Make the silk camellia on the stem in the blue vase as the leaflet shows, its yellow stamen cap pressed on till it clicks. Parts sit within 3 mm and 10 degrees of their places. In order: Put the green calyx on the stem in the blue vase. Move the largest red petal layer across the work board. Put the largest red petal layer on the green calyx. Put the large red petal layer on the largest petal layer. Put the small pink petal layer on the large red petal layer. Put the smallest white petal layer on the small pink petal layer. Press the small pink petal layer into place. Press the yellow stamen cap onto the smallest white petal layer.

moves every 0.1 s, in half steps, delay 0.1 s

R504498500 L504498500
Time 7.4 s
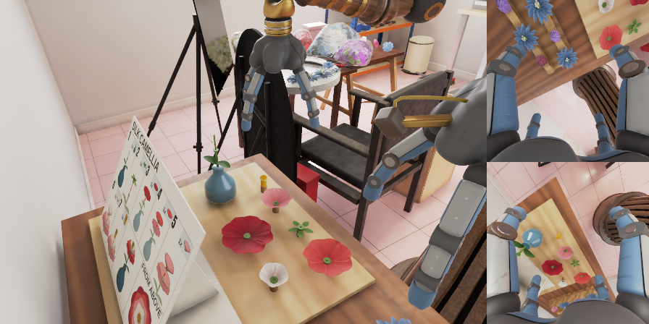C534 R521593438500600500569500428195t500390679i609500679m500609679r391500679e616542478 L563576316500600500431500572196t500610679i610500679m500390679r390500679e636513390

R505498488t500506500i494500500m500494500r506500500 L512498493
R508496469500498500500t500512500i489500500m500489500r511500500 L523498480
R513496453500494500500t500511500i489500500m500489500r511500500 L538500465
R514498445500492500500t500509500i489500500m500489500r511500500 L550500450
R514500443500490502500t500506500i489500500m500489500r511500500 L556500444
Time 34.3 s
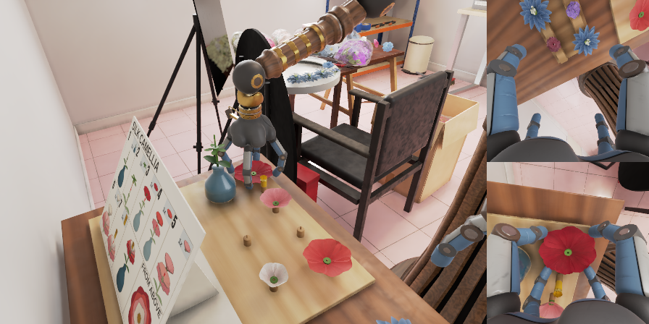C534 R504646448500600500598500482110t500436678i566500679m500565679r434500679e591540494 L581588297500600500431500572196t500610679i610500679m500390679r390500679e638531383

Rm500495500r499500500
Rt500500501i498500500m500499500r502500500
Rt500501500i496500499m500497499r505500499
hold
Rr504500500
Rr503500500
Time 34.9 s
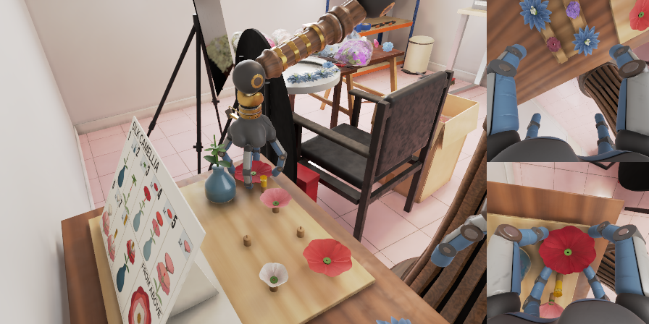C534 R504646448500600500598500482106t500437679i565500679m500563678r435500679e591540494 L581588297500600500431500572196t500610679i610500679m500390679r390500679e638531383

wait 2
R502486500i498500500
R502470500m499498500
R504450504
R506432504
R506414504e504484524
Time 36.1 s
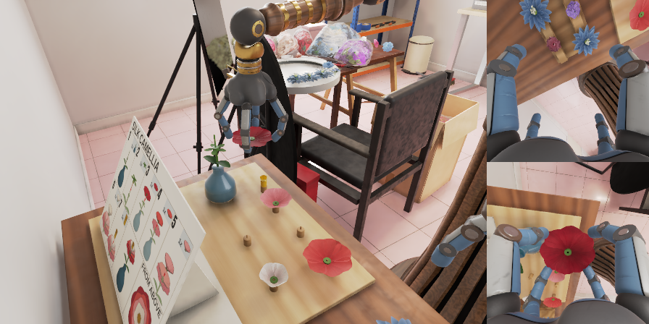C534 R504613448499600500598501482105t500438679i565500679m500563679r435500679e592533503 L581588297500600500431500572196t500610679i610500679m500390679r390500679e638531383

R480408449
R475418438
R468432426e425488463
R464446414e422490452
R463464412e424490447
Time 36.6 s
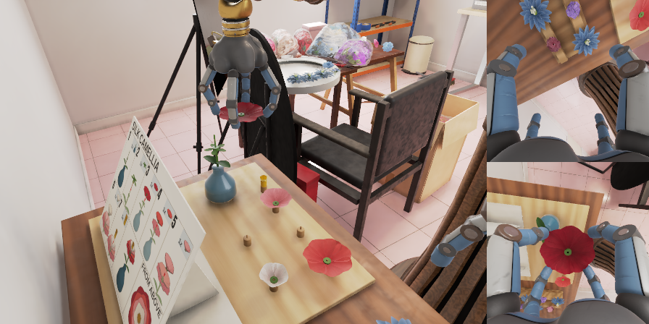C534 R497590434500600500598500482105t500438679i564500679m500563679r435500679e577528500 L581588297500600500431500572196t500610679i610500679m500390679r390500679e638531383

R468480420e434492449
R478496441
R487506465
R497504484
hold
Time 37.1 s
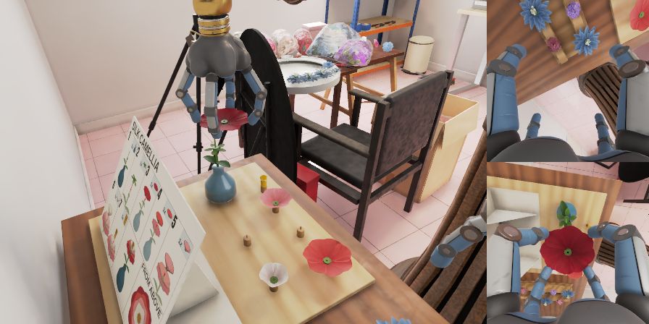C534 R489586415501600501598500482105t500438679i564500679m500563679r436500679e562526489 L580588297500600500431500572196t500610679i610500679m500390679r390500679e638531383

hold
hold
R491506515
R480514534i498500500
R471522548
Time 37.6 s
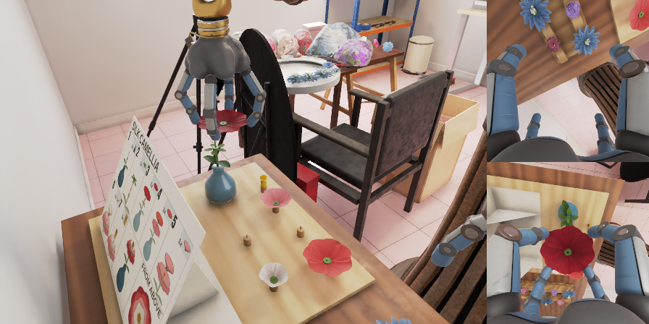C534 R488587416500600500598500482105t500438679i564500679m500563679r436500679e562526489 L581588297500600500431500572196t500610679i610500679m500390679r390500679e638531383

R468530553
R477534540
R489530519e506510494
R500520504e503512492
R506508498
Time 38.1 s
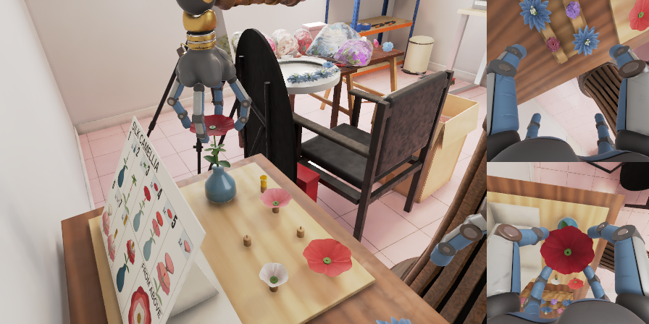C534 R480595427500600500598500482105t500438679i564500679m500563679r436500679e563525491 L580588298500600500431500572196t500610679i610500679m500390679r390500679e638531383

R506502496
R506502496
R506504498
R506504498
R504504498
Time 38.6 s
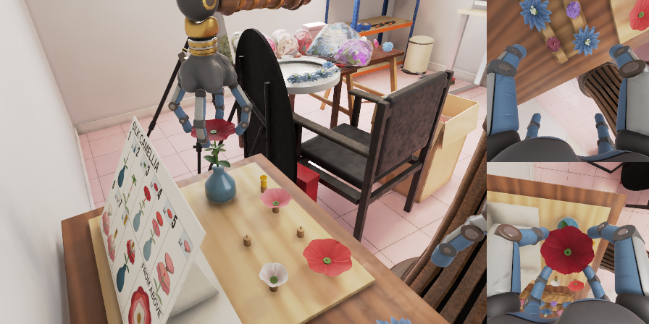C534 R481597426500600500598500482105t500438679i563500679m500562679r436500679e564526490 L581588297500600500431500572196t500610679i610500679m500390679r390500679e638532383

R502502500
R502500502
hold
hold
R504508500
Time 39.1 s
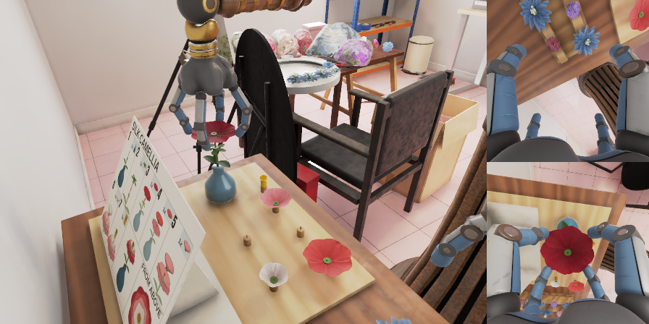C534 R481599426500600500598500482105t500438679i563500679m500562679r436500679e564527490 L581588297500600500431500572196t500610679i610500679m500390679r390500679e638532383

R502520500
R502524500
R504524500
R504522500
R504514500
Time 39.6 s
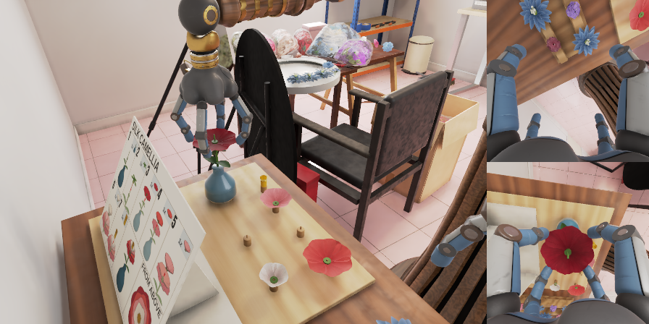C534 R481605426500600500598500482104t500438679i563500679m500562679r436500679e564528489 L581588297500600500431500572196t500610679i610500679m500390679r390500679e638532383

R504506500t500498500i501500500m500501500r499500500
Rt500495500i504500500m500504500r497500500
Rt500493500i506500500m500507500r495500500
Rt500494500r495500500
hold
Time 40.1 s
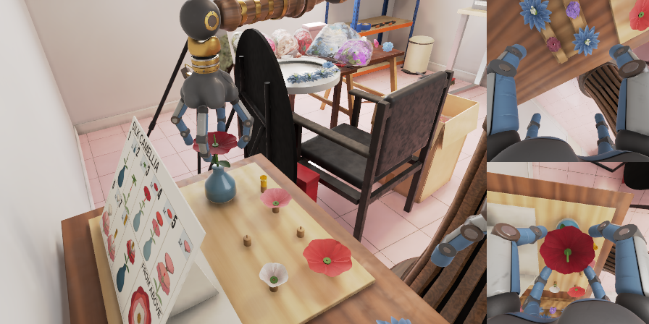C534 R481606426500600500598500482114t500433679i567500679m500567679r433500679e565529489 L581588297500600500431500572196t500610679i610500679m500390679r390500679e638532383

hold
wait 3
R502478500
R504458500
R510458493e496494500
R519472483
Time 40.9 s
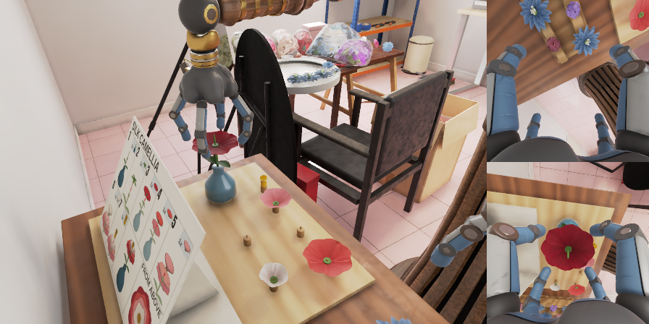C534 R481602426500600500598500482119t500431679i569500679m500569679r431500679e564527490 L581588297500600500431500572196t500610679i610500679m500390679r390500679e638532383

R535484463
R552492446t500503500i497500500m500497500r503500500
R565498433t500505500i495500500m500495500r505500500e512526479
R573504426t500505500e516530473
R574510422t500505500i495500500m500495500r505500500e516530469
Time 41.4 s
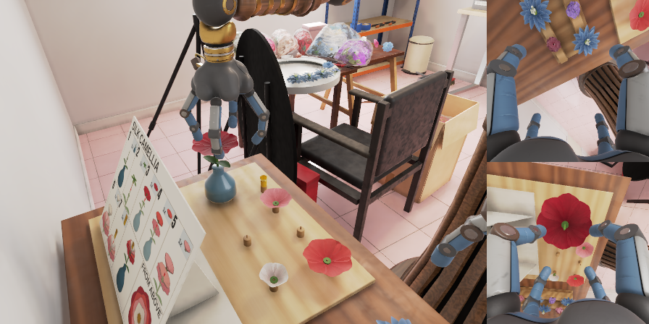C534 R491598414499600500598501482114t500433679i567500679m500567679r433500679e567531487 L581588297500600500431500572196t500610679i610500679m500390679r390500679e638531383

R575514424t500500501i500501500m500499500r501500500e513530465
R573520424t500502500i497500500m500497500r503500500e513530465
R573524426t500502500e513528463
R571528427i497500500m500497500r503500500e513528461
R571532427t500503500i497500500m500497500r503500500e515530457
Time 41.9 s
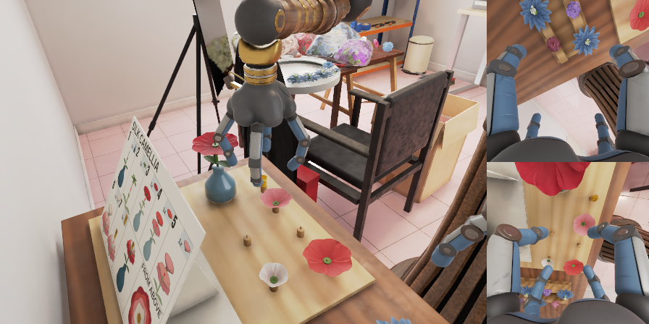C534 R511603393500600500598500482105t500437679i563500679m500562679r437500679e571539478 L581588297500600500431500572196t500610679i610500679m500390679r390500679e638531383

R569536429t500501500i498500500m500498500r502500500
R567540431i499500500m501500500r501500500
R567546431m500501500
R565548433i501500500
R560548441
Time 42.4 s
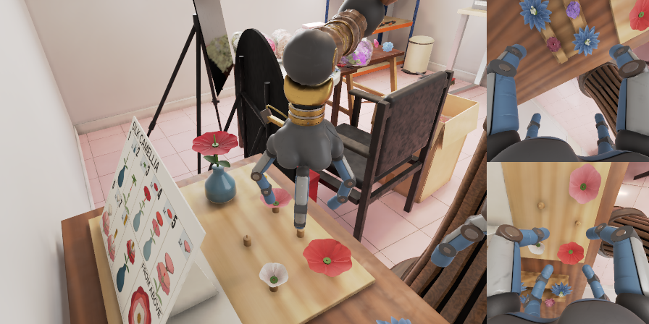C534 R529614373500600501598500482102t500439679i560500679m500561679r439500679e576547466 L581588297500600500431500572196t500610679i610500679m500390679r390500679e638531383

R550544450
R532538468
R519530485
R508516495
hold
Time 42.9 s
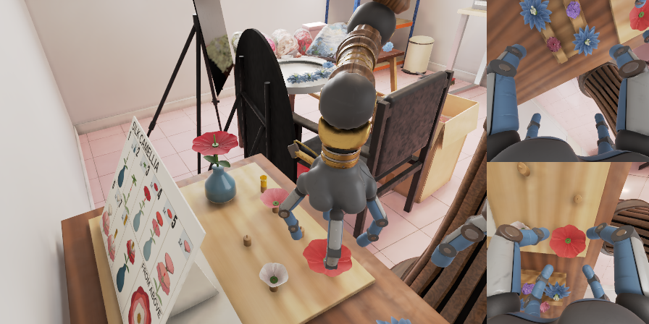C534 R540626362500600501598500482102t500439679i561500679m500561679r439500679e579551458 L581588297500600500431500572196t500610679i610500679m500390679r390500679e638531383

hold
hold
R502514500e508504495
R502530500
R504540500
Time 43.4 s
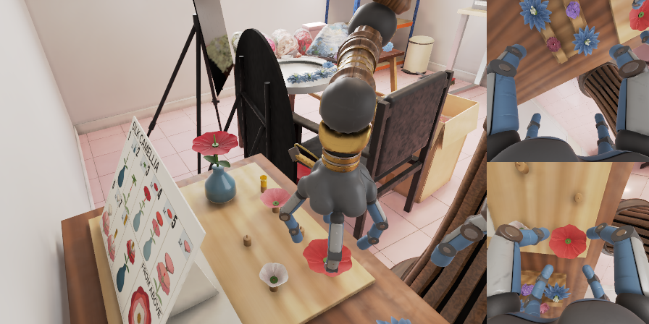C534 R540628362500600500598500482102t500439679i561500679m500561679r439500679e580552458 L581588297500600500431500572196t500610679i610500679m500390679r390500679e638531383

R502544502e523514486
R502536500e533518484
R504522500e525514486
R502510500e513506491
hold
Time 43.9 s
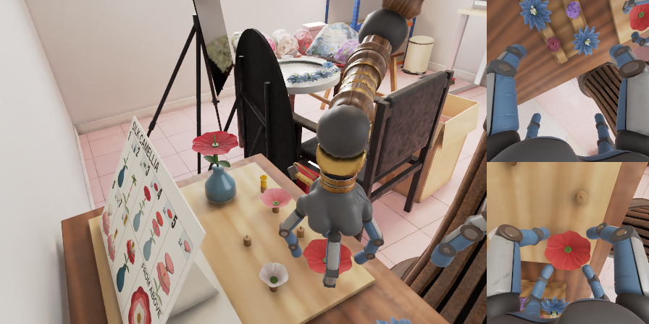C534 R540639362500600500598500482102t500439679i561500679m500561679r439500679e586555454 L581588297500600500431500572196t500610679i610500679m500390679r390500679e638531383

hold
Rt500503500i497500500m500497500r503500500
Rt500505500i495500500m500495500r505500500
Rt500505500
Rt500505500i495500500m500495500r505500500
Rt500505500i495500500m500495500r505500500
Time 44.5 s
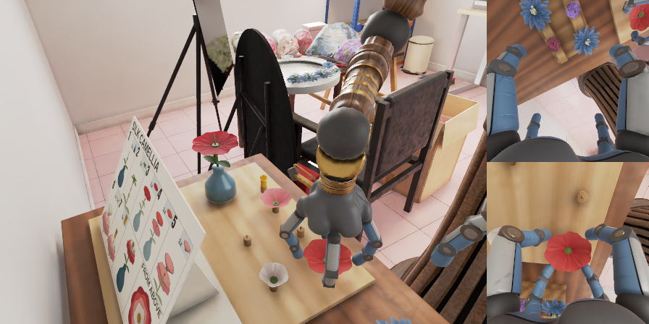C534 R540639362500600500598500482094t500443679i557500679m500557679r443500679e587555454 L581588297500600500431500572196t500610679i610500679m500390679r390500679e638531383

Rt500505500i499500500m500495500r500501500
Rt500502500m500501500
Rt500502499i496500499m500497499r504500499
Rr505500499
Rm500496499
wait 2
R504484502
R502470504
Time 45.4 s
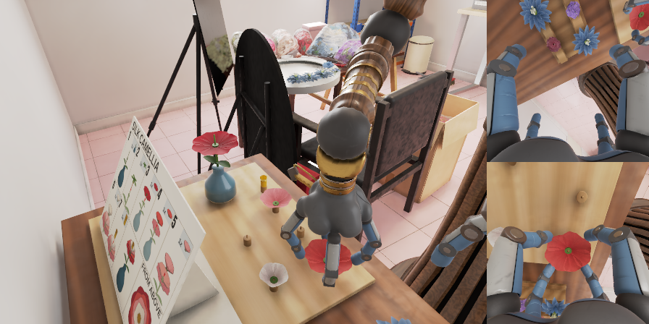C534 R540639362500600500598500482088t500447679i556500679m500555679r445500679e587555454 L581588297500600500431500572196t500610679i610500679m500390679r390500679e638531383

R491456513
R478444526
R465432541
R456424551
R450424558i497501500
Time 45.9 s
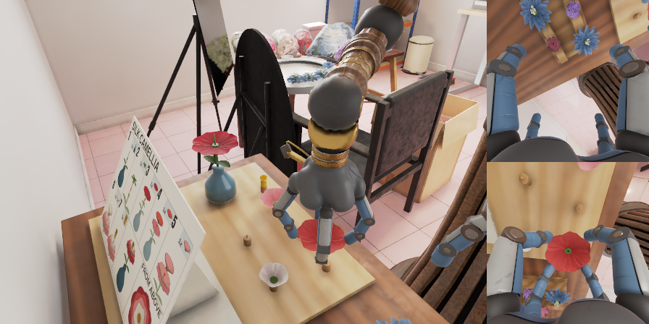C534 R535626367499600500598501482087t500448678i555500679m500554678r445500679e584553460 L581588297500600500431500572196t500610679i610500679m500390679r390500679e638531383

R446428560
R444432562
R445436564e476476534
R441442567i498500499e476476532
R439446569e472470534
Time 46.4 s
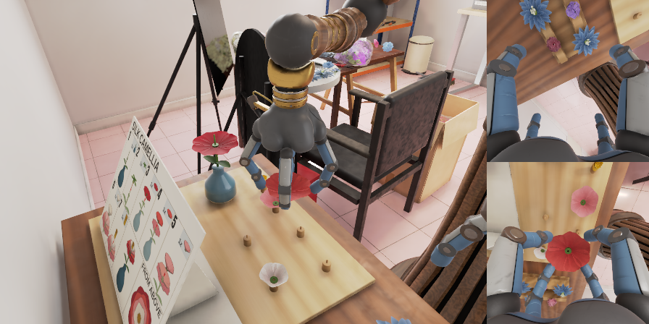C534 R519607384500600500598500482087t500448678i555500679m500554678r446500679e577546471 L581588297500600500431500572196t500610679i610500679m500390679r390500679e638531383

R437452571e471468536
R435458573e472468534
R433464575e474466534
R432470577e474464532
R432480577e476466530
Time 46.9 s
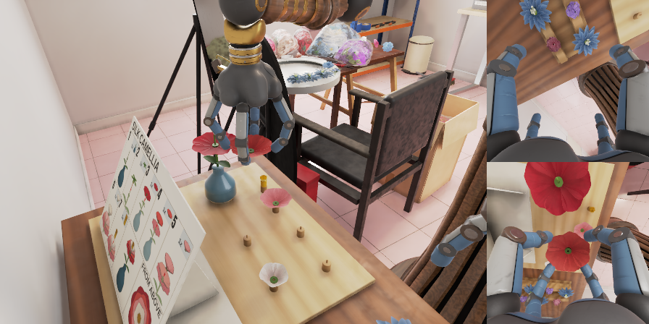C534 R501595404500600500598500482086t500448678i554500678m500554678r446500679e571538481 L581588297500600500431500572196t500610679i610500679m500390679r390500679e638531383

R434486577e476468528
R439492571e480470522
R446498560e483476515
R467508539
R484512521
